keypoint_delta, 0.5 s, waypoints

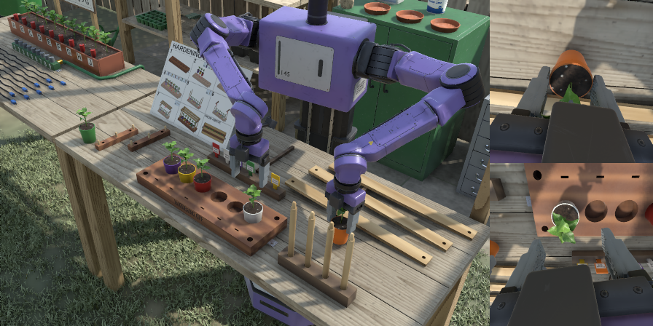R 7 826 1088, 0 100 0, -85 0 53, 78. L 258 927 1013, 0 100 0, -67 0 74, 56. Base. Camera 1008, 0 58 81, 100 1 0

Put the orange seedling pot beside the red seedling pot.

R382490594503500504498500497 L415433579519501507478500490 B500500500
